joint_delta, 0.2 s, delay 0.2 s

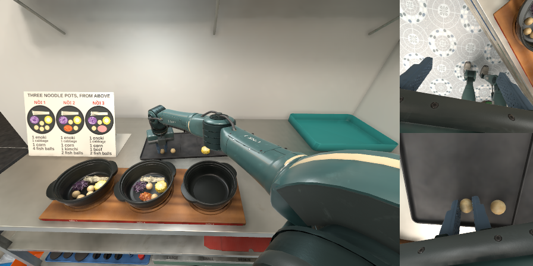R joints 76 19 -83 31 -102 72 32, 664 -268 23, 15 -1 -99, -33 -94 -3, 21. L joints 105 47 -94 87 -80 97 -139, 508 259 242, 0 0 -100, 0 -100 0, 110. Torso joints 380. Base. Head -38 35. Camera 99 -54 525, 65 -51 -57, -62 -79 0

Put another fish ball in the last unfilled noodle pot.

R538614502731499577662496
